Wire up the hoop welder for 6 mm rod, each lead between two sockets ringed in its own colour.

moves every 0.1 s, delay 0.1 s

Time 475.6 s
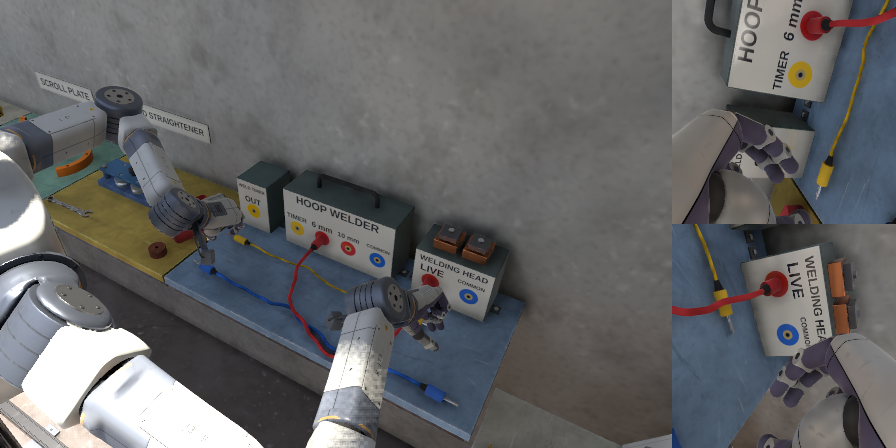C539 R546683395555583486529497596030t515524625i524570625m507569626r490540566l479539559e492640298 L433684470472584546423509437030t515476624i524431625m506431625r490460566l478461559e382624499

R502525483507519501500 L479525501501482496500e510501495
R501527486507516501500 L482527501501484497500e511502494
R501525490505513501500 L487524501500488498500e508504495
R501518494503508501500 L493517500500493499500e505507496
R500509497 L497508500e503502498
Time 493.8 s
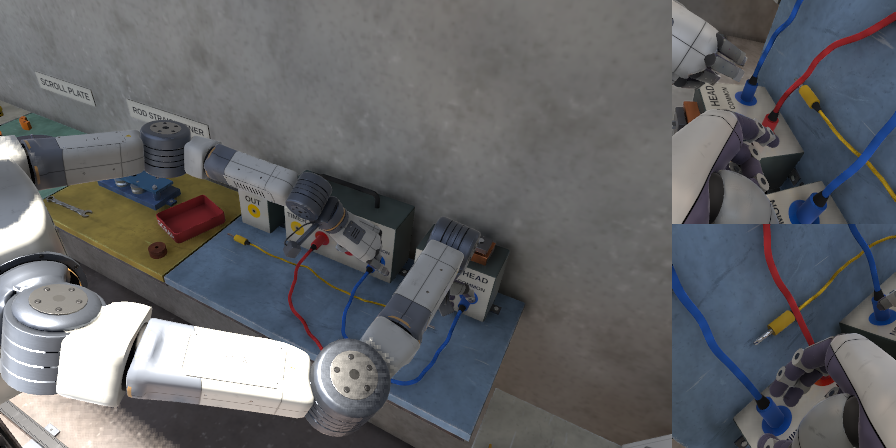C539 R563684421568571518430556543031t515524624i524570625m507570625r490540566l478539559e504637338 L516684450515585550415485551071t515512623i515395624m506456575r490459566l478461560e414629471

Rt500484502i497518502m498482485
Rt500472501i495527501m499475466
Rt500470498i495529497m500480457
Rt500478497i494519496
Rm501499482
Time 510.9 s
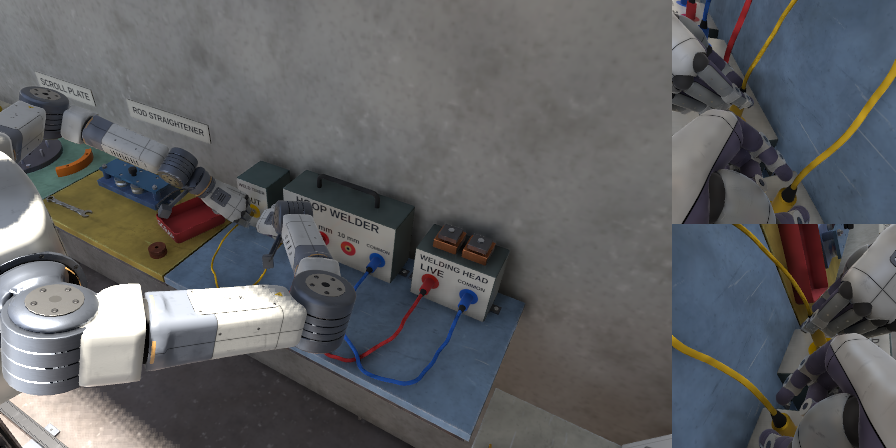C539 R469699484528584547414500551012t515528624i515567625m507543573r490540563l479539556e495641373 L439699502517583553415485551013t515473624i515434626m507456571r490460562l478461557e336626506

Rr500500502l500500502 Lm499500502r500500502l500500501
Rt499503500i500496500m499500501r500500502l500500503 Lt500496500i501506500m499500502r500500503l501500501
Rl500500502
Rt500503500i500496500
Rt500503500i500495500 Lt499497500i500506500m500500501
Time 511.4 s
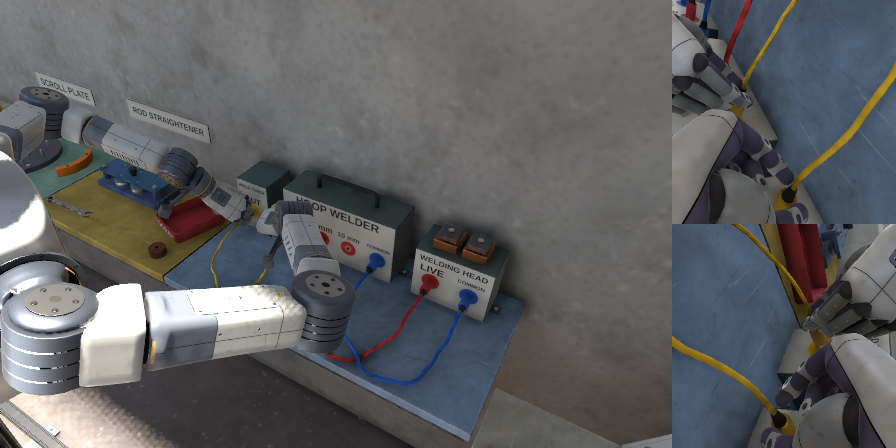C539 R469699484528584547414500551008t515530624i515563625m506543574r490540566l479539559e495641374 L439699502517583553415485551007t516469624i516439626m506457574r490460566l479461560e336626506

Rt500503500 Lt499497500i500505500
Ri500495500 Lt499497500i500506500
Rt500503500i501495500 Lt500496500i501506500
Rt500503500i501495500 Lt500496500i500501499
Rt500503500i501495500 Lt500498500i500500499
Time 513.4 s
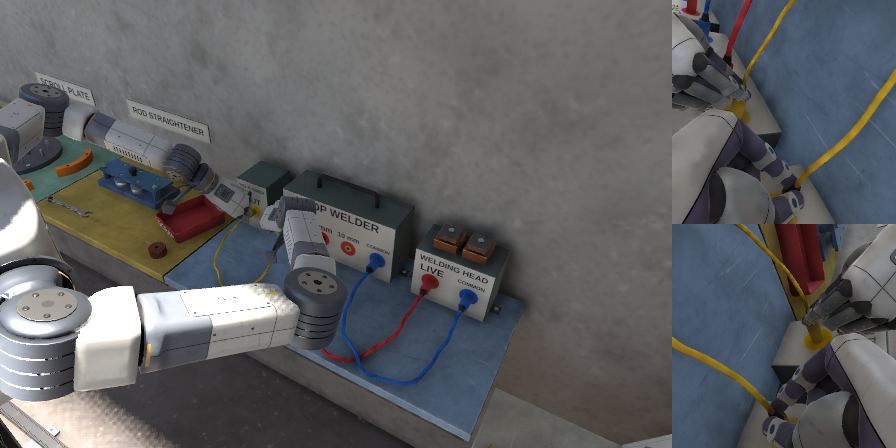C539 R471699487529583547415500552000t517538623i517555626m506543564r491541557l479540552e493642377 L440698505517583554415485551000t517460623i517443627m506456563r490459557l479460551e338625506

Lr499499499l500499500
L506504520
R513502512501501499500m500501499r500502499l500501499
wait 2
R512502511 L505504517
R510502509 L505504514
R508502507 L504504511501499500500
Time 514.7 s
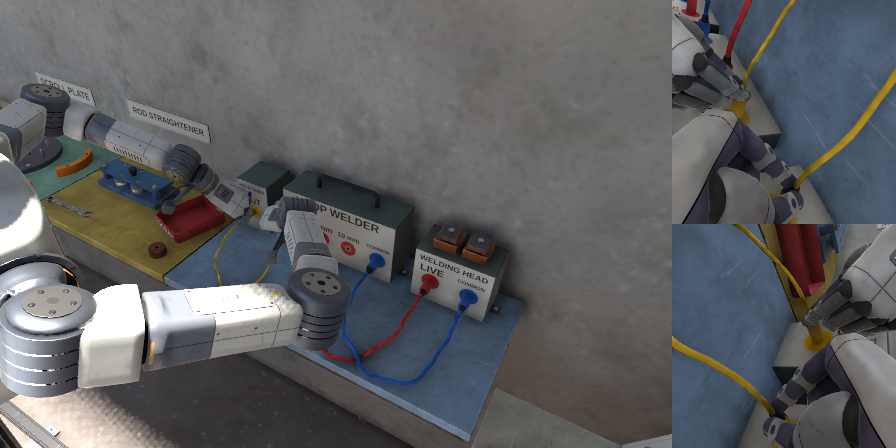C539 R470699487528584547414500552000t516538623i517555626m506545562r490543556l478542551e493642376 L440699505517583553415485551000t516460623i516443627m507455563r490458556l478459551e337625506

R499501499
R499501499
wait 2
Rt504531485i506466481m500500501r500500501l500500501 Lt505471485i508539479m500500501r500499500
Rt502511496i502488494m500499505r500499502l500500503 L500502499t502491496i503516493m500501505r500501502l500500502
R500501500t501485501i499515500m500499509r500498505l501498507 L501502500t501516501i500487499m500501509r500501505l501502507
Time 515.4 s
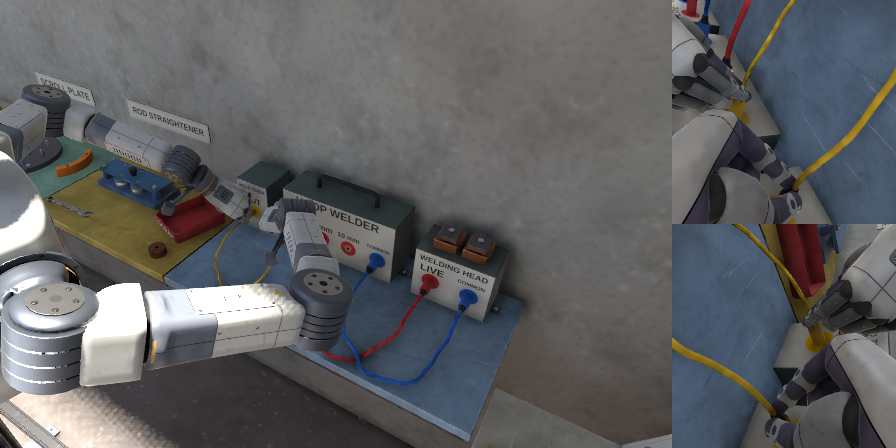C539 R470699487528583547414500552000t515537623i517555626m506545564r490543557l478542552e494642375 L440699504517583553415485551000t514461623i516444627m507456564r490458557l478459552e337625506

R500500500t500476501i498524500m500499507r500498509l501498504e501496502 L500501500t501526501i499476499m499499508r500502509l500501505
R499497499t500473500i498528499l500499503 L499497498t500527501i498472498m499500506l500501503
R498490496t500483500i499517499m500500502l500500502 L498491495t500517500i499482499m500500502l500500502
R496483487t500495500i500505500m500500504r500500502 L492483490t500505500i500495499m500501503r500500502
R495476478 L485477484
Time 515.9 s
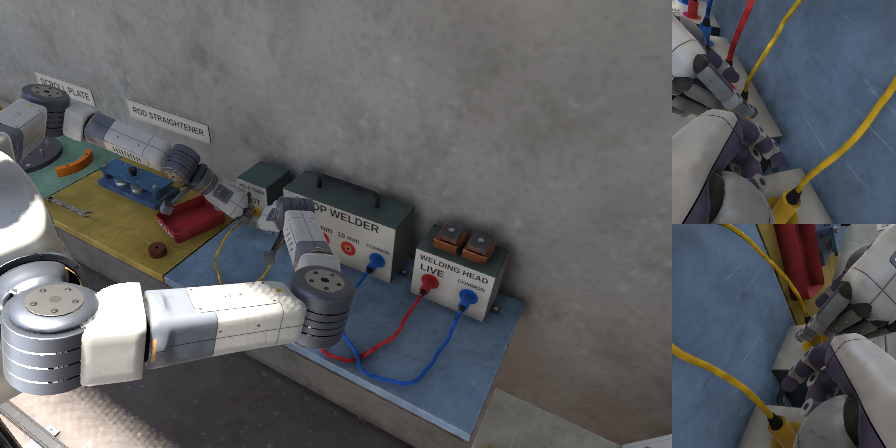C539 R469696484528584547414500552036t515512624i515582625m507544572r490541566l478540558e496639373 L439696503517583553415485551036t515488624i515418625m506456573r490460566l478460558e335624506

R494471471l500500501 L478472480i500502501l501500501
R493468467i500499500 L474469478t500499500
R493469466 L472468479l501500501
R494470467l501499501 L472470480e472485494
R495476473 L477476484l500501501
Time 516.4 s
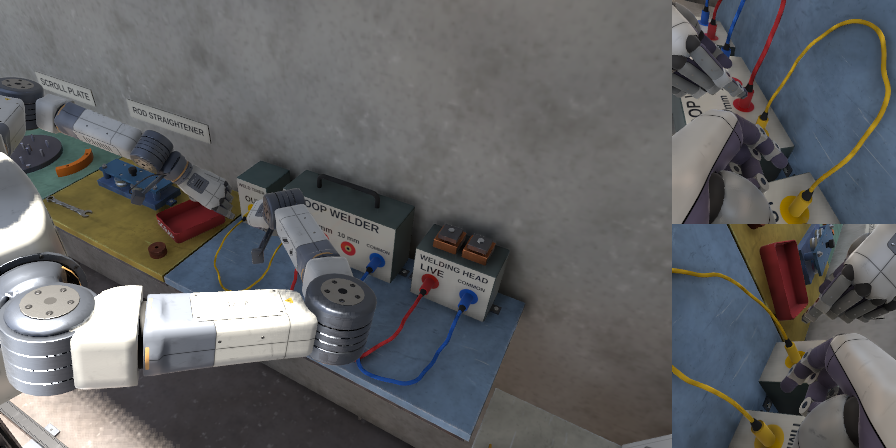C539 R466681469529583547414500552034t515513624i515580626m506544574r490541566l478540559e503631360 L426681493517583553415485551034t515487624i515420626m506457575r490460566l479460559e322619504

R496483481 L485484488
R498492490 L492492494
hold
hold
hold
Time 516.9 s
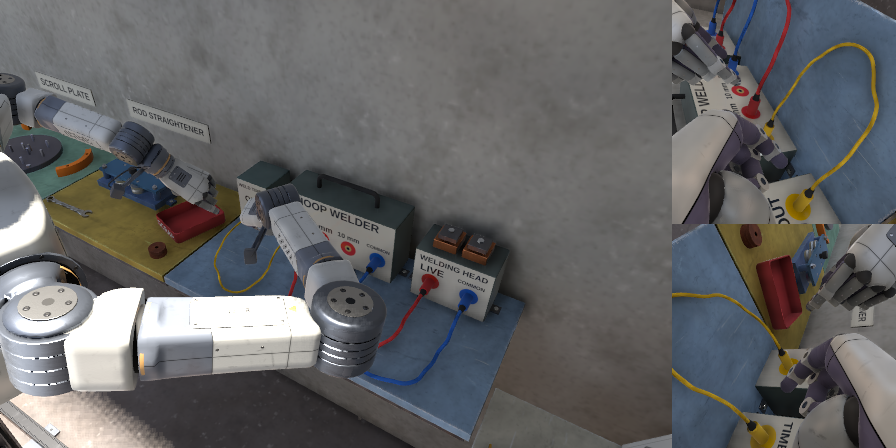C539 R465677464528584547414500552034t515513624i515580626m506544574r490540566l479539559e504629355 L422677489517583553415485551034t515487624i515420626m506457575r490460566l478461560e318617502

hold
hold
R500500500
hold
hold
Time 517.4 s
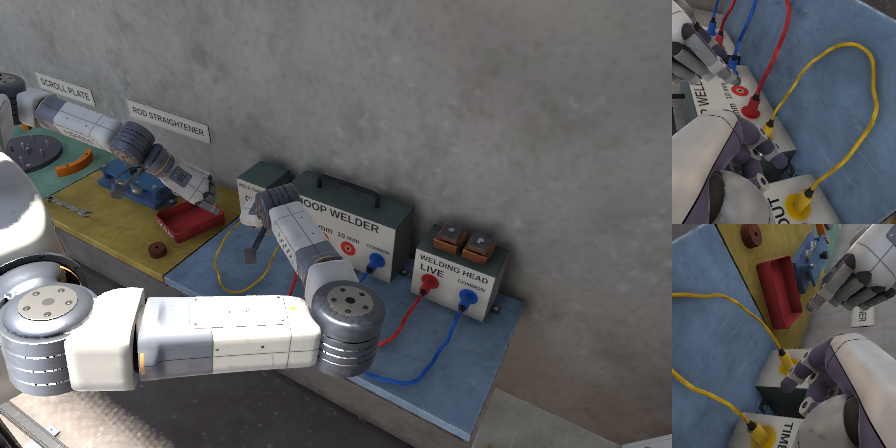C539 R465677463528584547414500552034t515513624i515580626m506544574r490540566l479539559e504629355 L422677489517583553415485551034t515487624i515420626m506457575r490460566l478461560e318617502

hold
hold
hold
hold
hold
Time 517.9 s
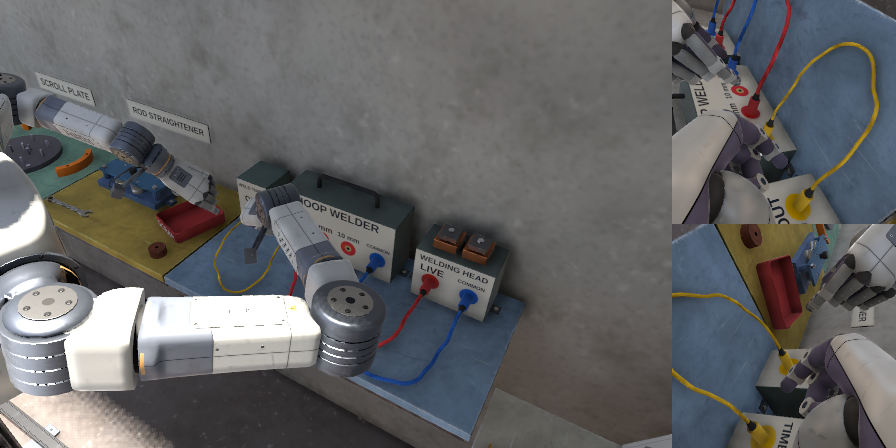C539 R465677464528584547414500552034t515513624i515580626m506544574r490540566l479539559e504629355 L422677489517583553415485551034t515487624i515420626m506457575r490460566l478461560e318617502

done
